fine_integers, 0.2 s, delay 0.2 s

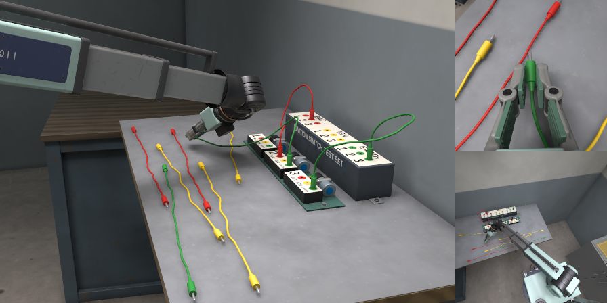R 605 458 43, -42 69 -59, 86 52 0, 11. Base. Camera 343 -805 478, 25 90 -35, 96 -27 0
60519,45788,4252,-11142,-19710,-5617,1065,0,0,0

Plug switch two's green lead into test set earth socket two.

64839,42110,16151,-13527,-21379,-4648,44,0,-1,-1
